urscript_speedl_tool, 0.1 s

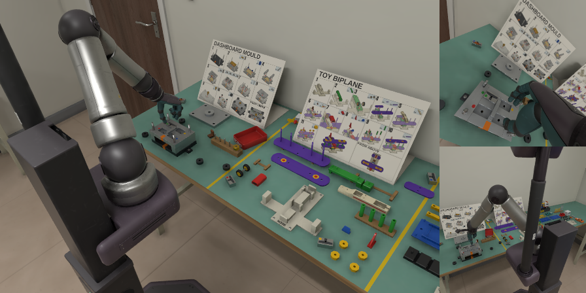R -265 801 1192, -7 100 -6, 72 9 68, 36, tips 15 22 124, 24 73 126, 6 73 126, -10 40 66, -21 39 59. Base. Camera 941, -5 63 78, 100 8 0

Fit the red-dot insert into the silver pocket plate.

speedl(in_tool([-0.266, 0.013, -0.008, -0.11, 0.01, 0.29]), a=5)
rq_move(162)
set_thumb([0.000, 0.000, 0.000])
set_index([0.000, 0.000, 0.000])
set_middle([0.000, 0.000, 0.000])
set_ring([0.000, 0.000, 0.000])
set_little([0.000, 0.000, 0.000])
set_base([0.000, 0.000, 0.00])
